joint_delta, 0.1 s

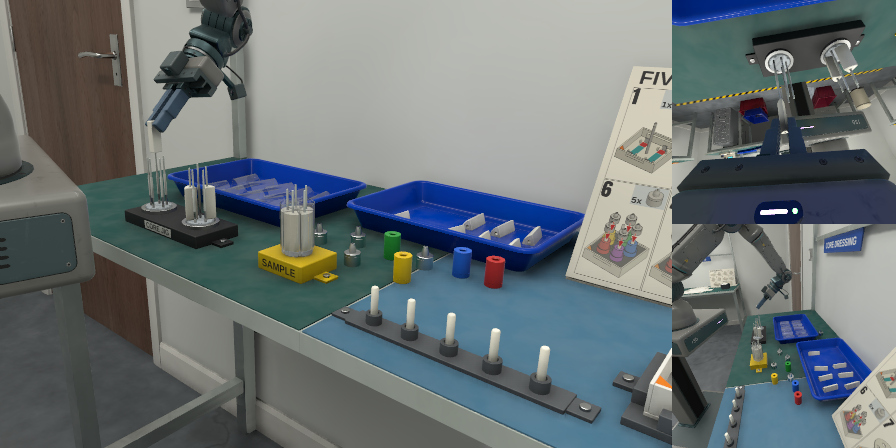R joints -18 48 25 96 -3 84 -149, 356 257 158, -67 -26 -69, 27 -96 10, 11. Torso joints 572. Base. Camera 71 -678 304, 53 79 -31, 83 -56 2

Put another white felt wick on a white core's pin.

R500507499501497492499499 B500500500
